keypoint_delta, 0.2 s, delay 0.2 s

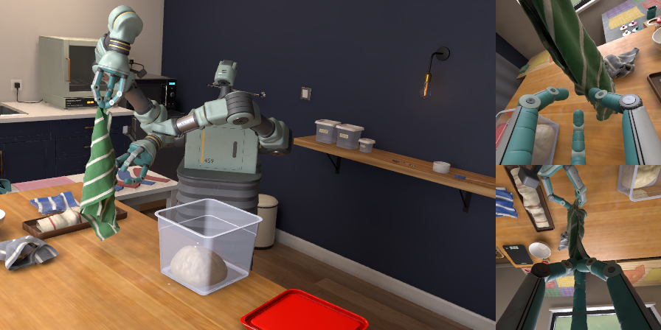R -388 230 1427, -18 97 -18, 19 -15 -97, 0, tips 0 -9 145, 5 2 143, -5 6 144. L -344 445 1472, -37 41 -83, -91 0 40, 36, tips 0 27 146, 22 -13 146, -22 -13 146. Base. Camera 1579, 2 25 97, 100 -9 0

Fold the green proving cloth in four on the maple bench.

R500500500t500508496i493497496m509492494 L493508476495502503503502499t500501501i502499501m498499501
